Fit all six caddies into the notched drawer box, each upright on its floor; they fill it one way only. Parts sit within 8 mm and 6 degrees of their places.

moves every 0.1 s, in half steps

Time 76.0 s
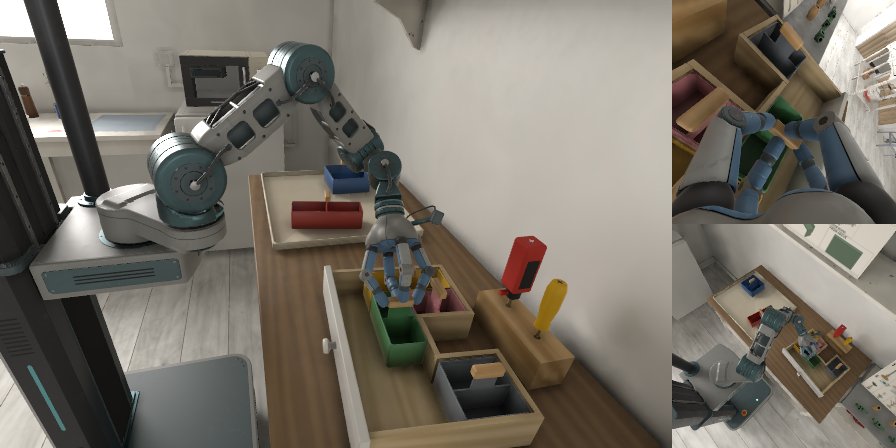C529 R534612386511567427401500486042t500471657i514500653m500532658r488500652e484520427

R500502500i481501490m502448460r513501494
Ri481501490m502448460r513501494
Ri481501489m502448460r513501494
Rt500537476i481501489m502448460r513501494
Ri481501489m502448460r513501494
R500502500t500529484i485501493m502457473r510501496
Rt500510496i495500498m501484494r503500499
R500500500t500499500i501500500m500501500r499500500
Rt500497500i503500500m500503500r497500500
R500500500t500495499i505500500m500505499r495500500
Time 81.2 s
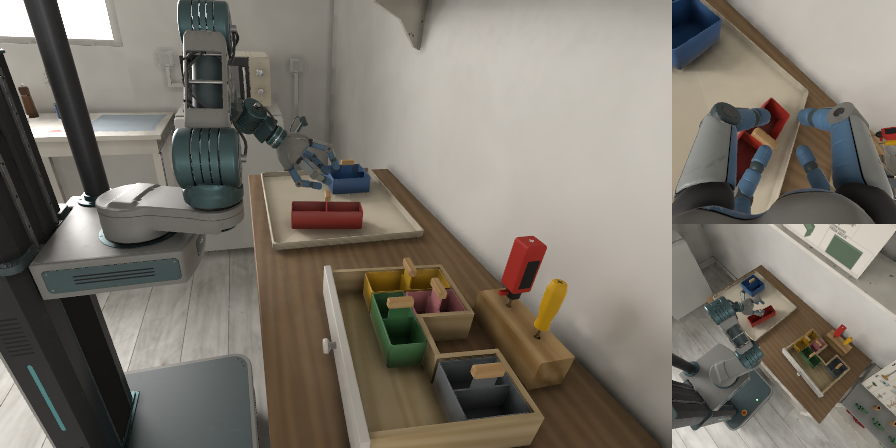C529 R496597499579562506507500400057t500462658i538500657m500538658r462500657e436506455

R500514498
R502530498
R502544500
R500550500
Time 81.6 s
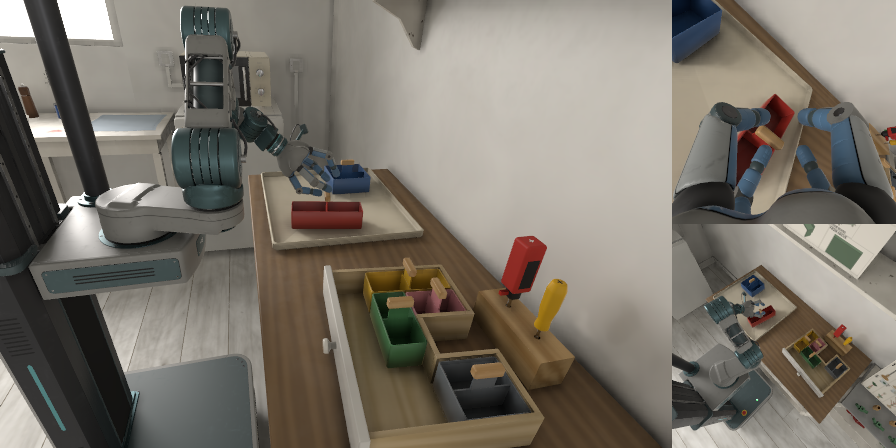C529 R496604499579562506507500400057t500462658i538500657m500538658r462500657e435508459

R500548500
R500542500
R500530500
R500518500
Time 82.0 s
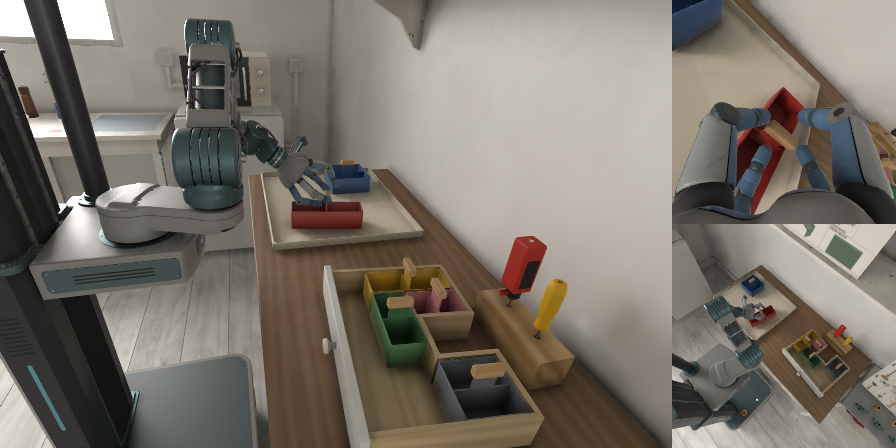C529 R496612499579561506507500400057t500462658i538500657m500538658r462500657e435514464

R500508500
R500504500
hold
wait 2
Rt500513500i488500500m500488500r511500500
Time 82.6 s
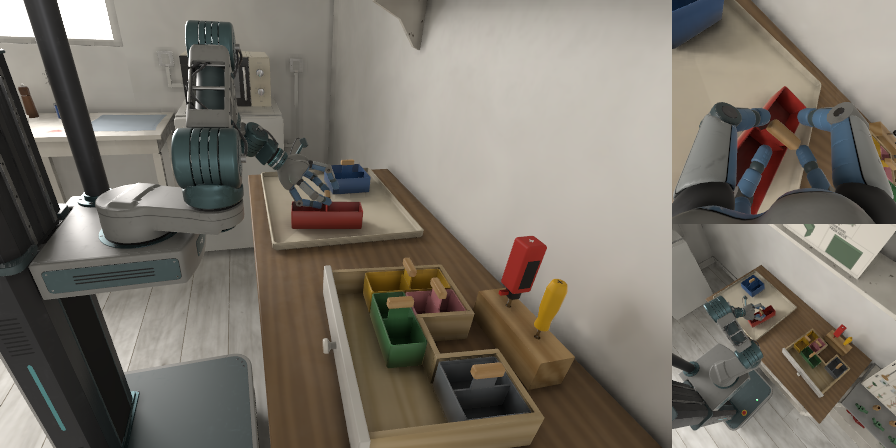C529 R496613499579562506507500400057t500462658i538500657m500538658r462500657e435515465

hold
Rt500513500i488500500m500488500r512500500
Rt500499499i488500500m500500499r512500500
Ri488500500m500499498r512500500
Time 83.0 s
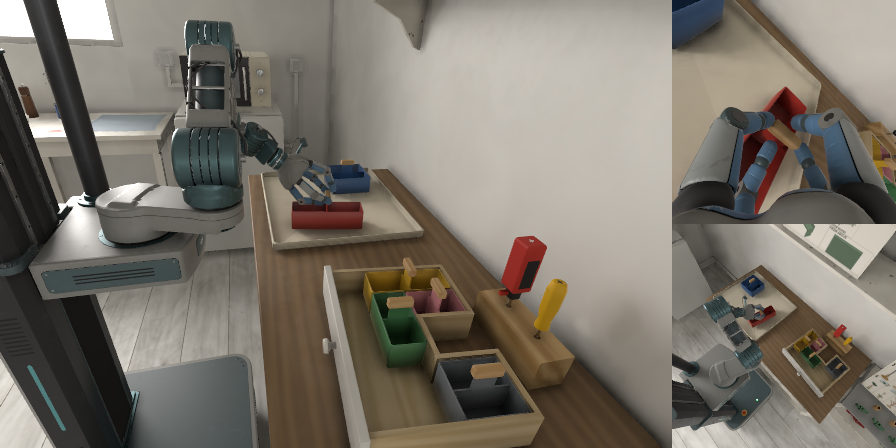C529 R496613499579562506507500400046t500469660i524500658m500534660r475500657e434514465

Rt500507498i497500500m500493498r504500500
Rt500520493i487500492m500476491r513500492
Rt500528488i475500482m500464483r524500483
Rt500528487i473500481m500461480r526500482
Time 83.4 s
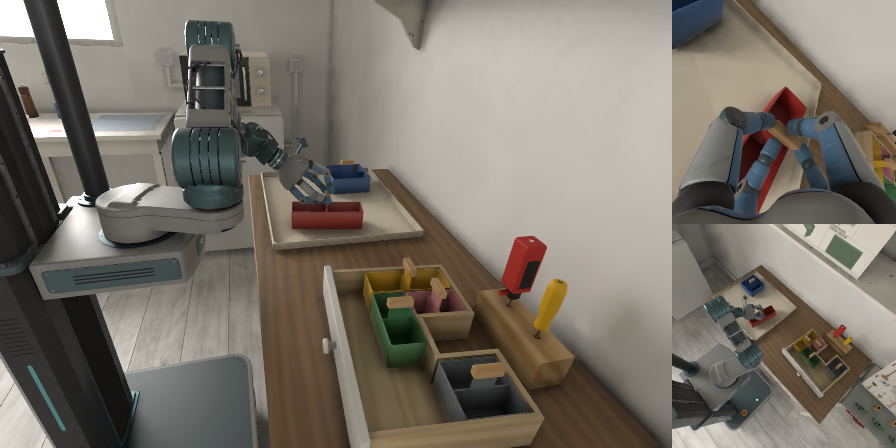C529 R496613499579562506507500400044t500471658i517500655m500534659r482500655e434515465

Rt500527487i476500484m500460479
Rt500529485m500457476
Rt500530484i478500486m500456475r516500491
Rt500533482i474500483m500452471r519500489
R500498498t500535480i471500480m500450467r522500486
R500482498r521500487
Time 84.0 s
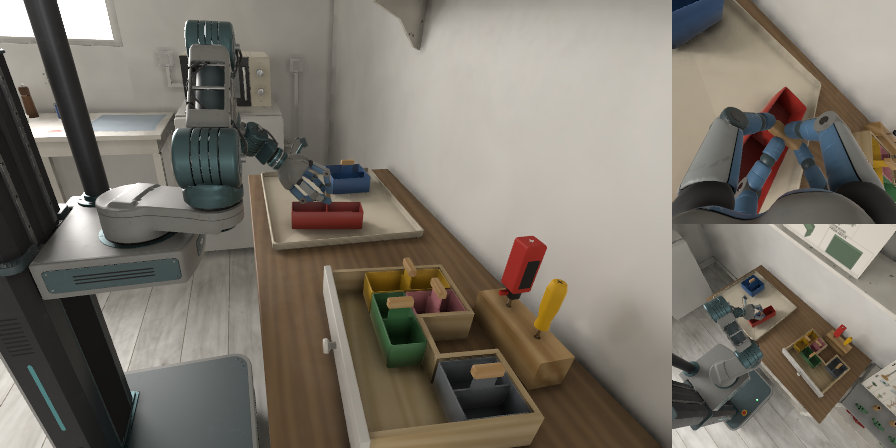C529 R496612499579562506507500400043t500471658i514500653m500533659r488500651e434514465

R502460496
R503434486
R505418470500502500500i473500481
R508414451500512500500
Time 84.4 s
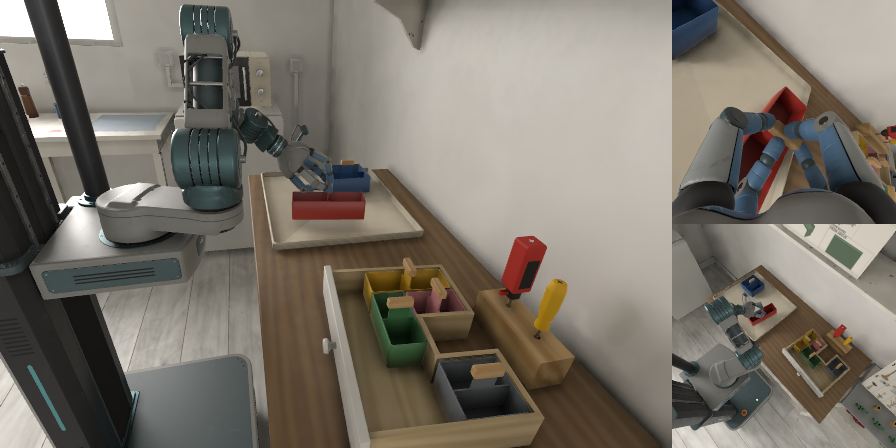C529 R497601496578562506507500400043t500471658i514500653m500533659r488500651e436506455

R510422437500524500500r520500488
R512442433500534498500
R512460435498538498500
R512470437498540500500t500535479i474500482m501450467r519500489
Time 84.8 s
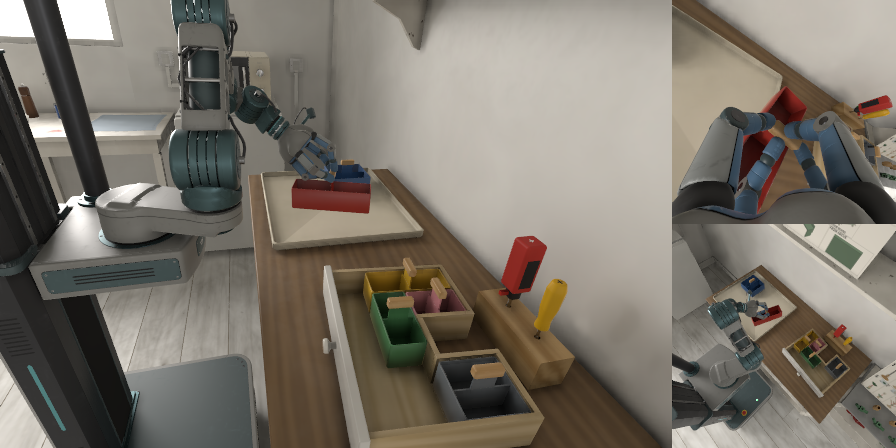C529 R499588482578562489486500401043t500471658i514500653m500533659r488500651e438501446

R512476435500540500500
R512480427500542498500
R515482421498542498500m501450466r518501490
R515486415498540498500
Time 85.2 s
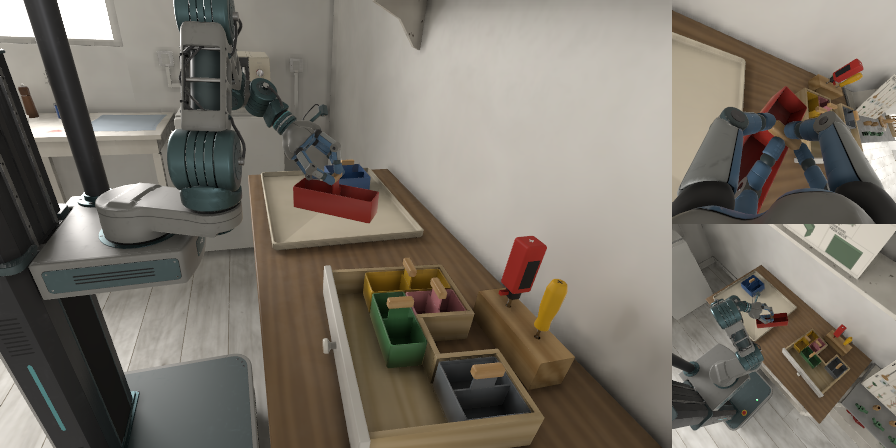C529 R502583466572561467458500409043t500472658i514500653m500533659r488500651e440500444

R518490409500540500500
R518494405500540500500
R518496403498540500500i474501483m501449465r517501491
R516498407498540500500
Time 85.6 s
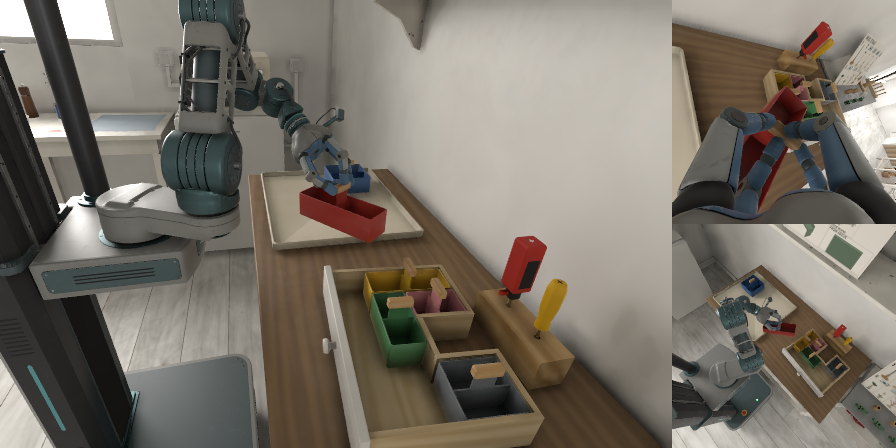C529 R506582446560561448434500425043t500471658i514500653m500533659r488500651e445500440

R516498411500540500500
R517498415500540498500i475501484m501449465r516501492
R517498417498538498500t500536479i475501484m501449465r516501492
R517498417498538500500t500536478i475501483m501449464r516501492
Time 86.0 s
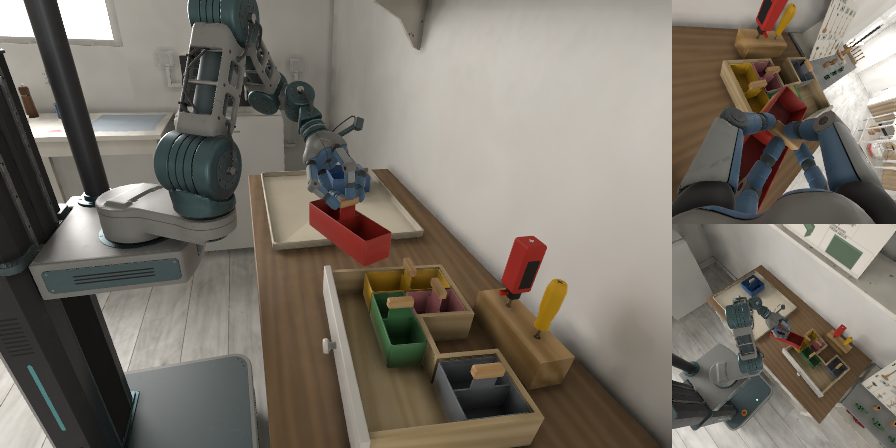C529 R509582427543561433415500447043t500471658i514500653m500533659r488500651e451500437

R516500413500538500500i475501484m501449464r516501492
R518500405500538500500i475501484m501449464r515501492
R519502397498536500500i475501484m501449464r515501493
R519506395498532500500i475501484m501449464r515501493
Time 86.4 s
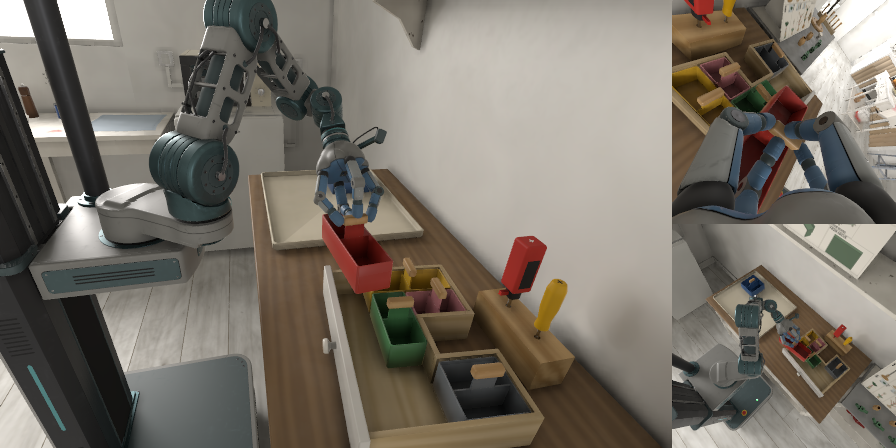C529 R512582407522561424404500472043t500472658i514500653m500533659r488500651e459502432

R517514401500526498500i475501484m502449463r514501493
R513528425500518498500i476501484m502449463r514501493
R508538455t500536477i476501484m502448463r514501493
R504536482498502500500i476501485m502448463r514501494
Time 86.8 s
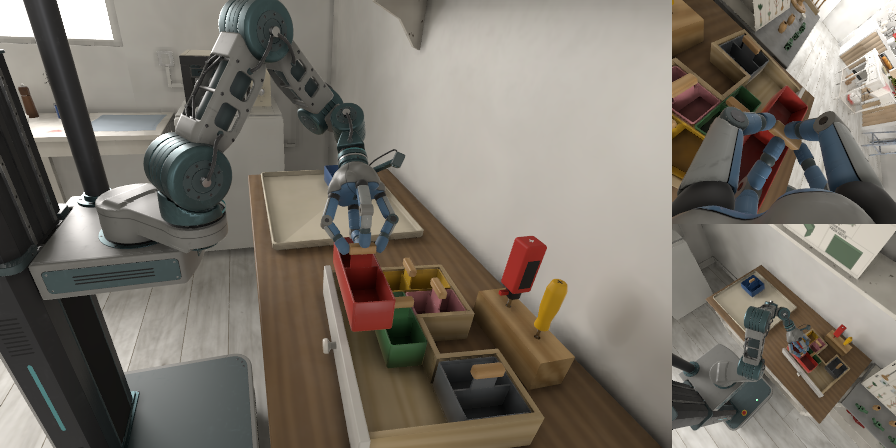C529 R515588391511561421401500486043t500472658i514500653m500533659r488500652e466505426

R500528496i476501485m502448463r514501494
R500516500i476501485m502448462r513501494
Ri476501485m502448462r513502494
Ri476501485m502448462r513502494
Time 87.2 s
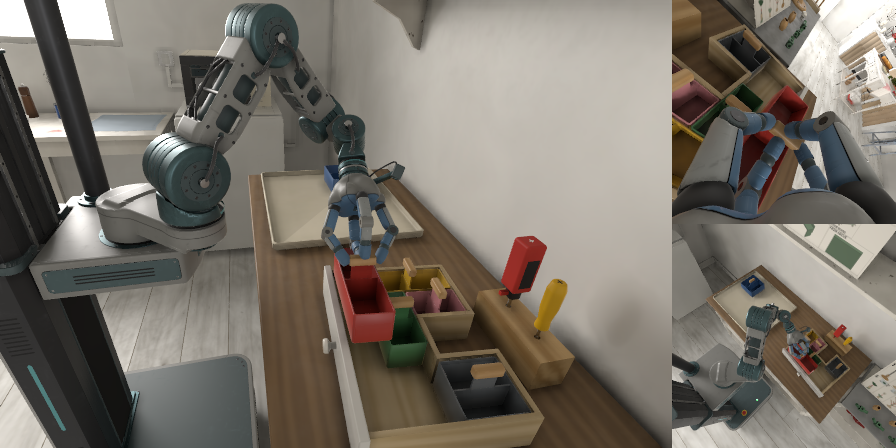C529 R515592390511560421401500486042t500472658i514500653m500533659r488500652e467506427

Ri476501485m502448462r513502494
Rt500537477i476502486m502448462r513502495
Ri477502486m502448462r512502495
Ri477502486m502448462r512502495
R502502502502500500500i477502485m502448461r512502494
R502506502506500501500i477502485m502448461r512502494
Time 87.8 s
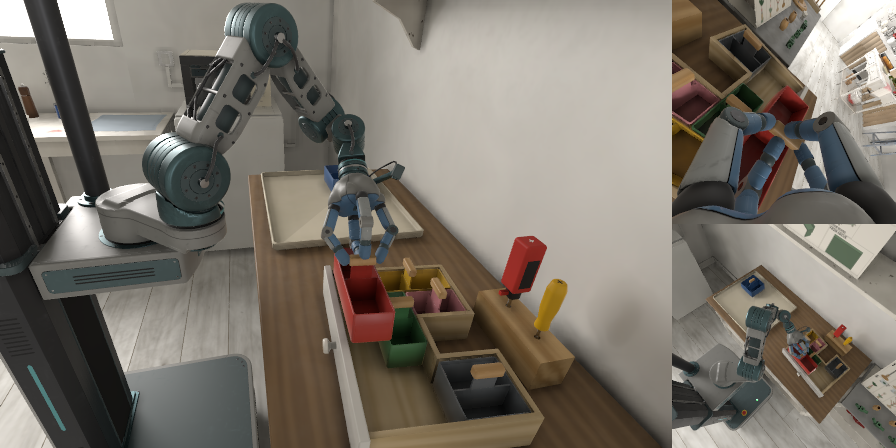C529 R515592390511561421401500486042t500472658i514500653m500533659r488500652e467506427

R504508502510500501500i477502486m502448461r512502495
R502508502508500501500i477502486m502448461r512502495
R502510502t500537476i477502486m502448461r512502495
R500510500i477502486m502448460r512502494
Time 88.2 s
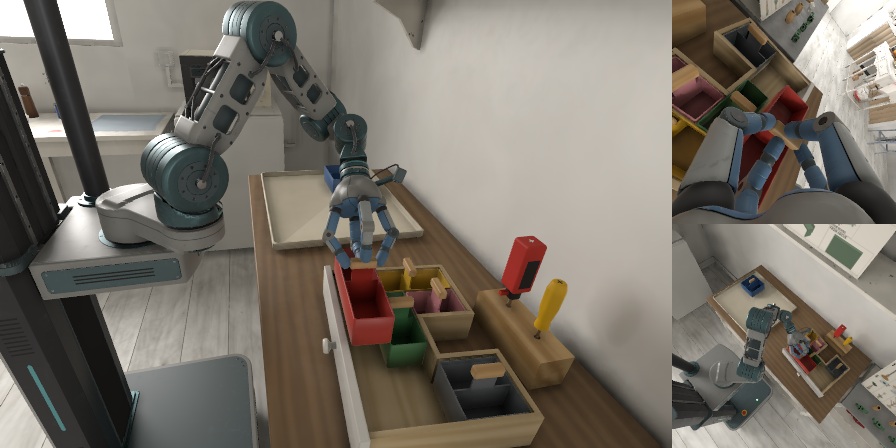C529 R516594391511564424401500486042t500472658i514500653m500533659r488500652e467506425

R500508500i477502486m502447460r513502494
R498506500i478502486m502447460r512502494
Ri478502487m502447460r512502495
R496500500i478502487m502447460r512502495
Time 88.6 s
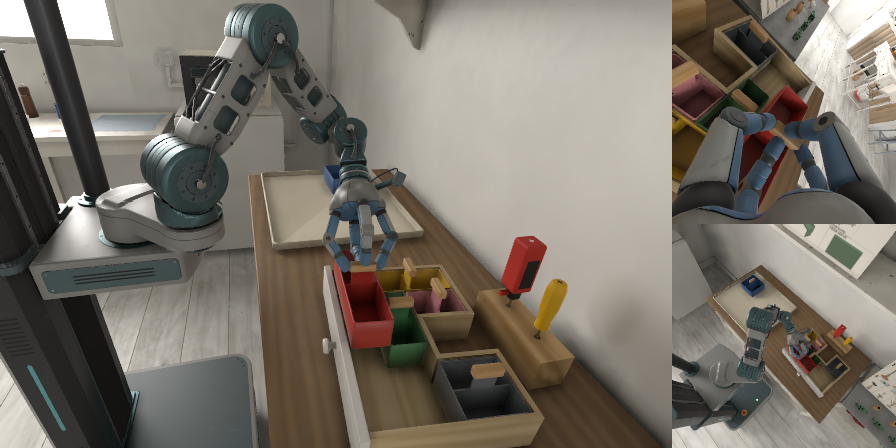C529 R516596391511564424401500486042t500472658i514500653m500533659r488500652e468506426

Ri478502487m502447460r512502495
R498502500i478502487m502447460r512502495
R500506500i478502487m502447460r512502495
R500510500i478502487m502447459r512502494e500510498
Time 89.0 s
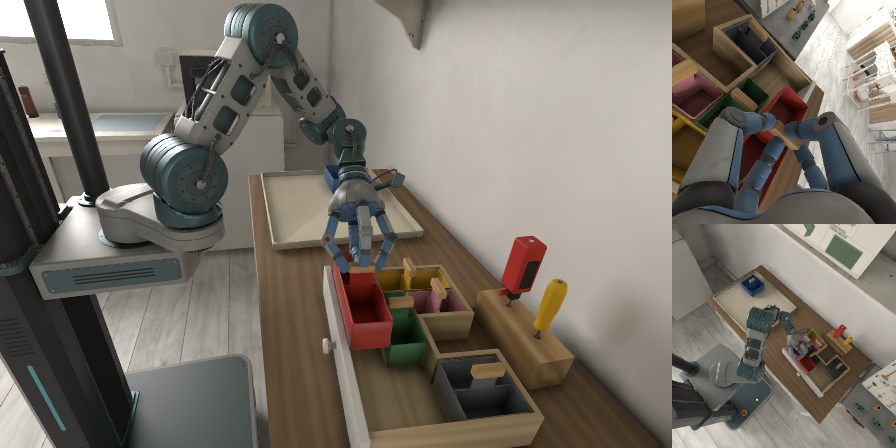C529 R515596391511565424401500486042t500472658i514500653m500533659r488500652e468507426

R498510500i478502487m502447459r512502494e498514496
R498510500i478502487m502447459r512502494e498516496
R500508502i478502487m502447459r512502495
R500504502t501538475i478503487m502447459r512502495
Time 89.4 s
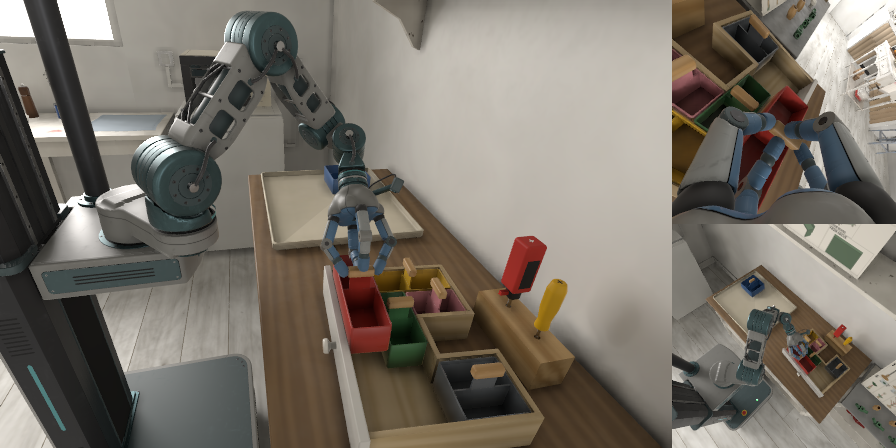C529 R515599391511564424401500486042t500472658i514500653m500533659r488500652e467509425

Ri479503488m502447460r512502495
Ri479503487m502447459r512502494
Ri479503488m502447459r512502495
R500500500i479503488m502447459r512502495
R502512500i479503488m502447459r512502495e500512498
